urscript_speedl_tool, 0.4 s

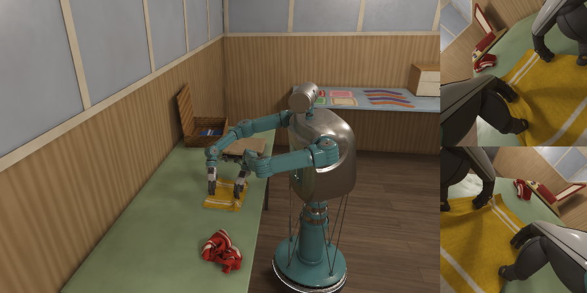R -70 1025 1576, 3 100 -1, -15 -1 -99, 52, tips 15 13 124, 21 80 125, 4 80 125. L 74 1024 1534, -4 100 1, 41 0 91, 51, tips 15 -14 124, 21 -80 125, 4 -80 125. Base. Camera 1040, -1 43 90, 100 3 0

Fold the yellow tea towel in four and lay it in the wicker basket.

speedl(in_tool([0.001, -0.001, 0.001, 0.00, 0.00, 0.00]), a=5) # right
rq_move(139) # right
set_thumb([0.000, 0.012, 0.000]) # right
set_index([0.000, -0.012, 0.000]) # right
set_middle([0.000, -0.013, 0.000]) # right
speedl(in_tool([0.000, 0.000, 0.001, 0.00, 0.00, 0.00]), a=5) # left
rq_move(140) # left
set_thumb([-0.001, -0.013, 0.000]) # left
set_index([0.000, 0.013, 0.000]) # left
set_middle([0.000, 0.011, -0.001]) # left
set_base([0.000, 0.000, 0.000])
